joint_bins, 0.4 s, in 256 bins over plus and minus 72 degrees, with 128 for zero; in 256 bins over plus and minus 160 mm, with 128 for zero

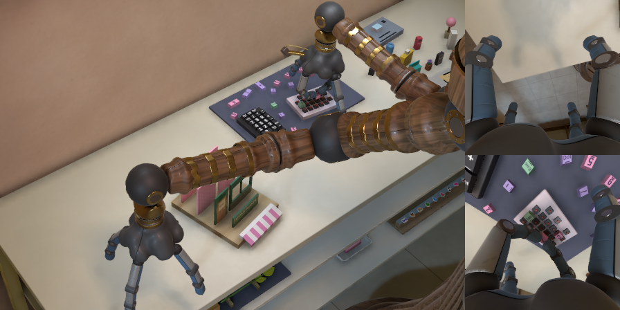R joints 75 6 -51 100 5 -103 100, 513 -465 59, 1 0 -100, -54 -84 0, 10, tips 0 -15 161, 121 0 174, 0 14 161, -126 0 173. L joints -42 45 87 98 -45 -98 39, 630 359 157, 0 0 -100, 0 -100 0, 195, tips 0 110 179, 110 0 179, 0 -110 179, -110 0 179. Torso joints 531. Base. Camera 151 1156 1469, 25 -65 -72, -92 -39 3

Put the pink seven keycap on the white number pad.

128 125 128 130 126 127 131 0 128 128 128 128 128 128 128 128 128 128 128 128 128 128 128 128 128 128 128 255 128 128 128 128 128 128 128 128 128 128 128 128 128 128 128 128
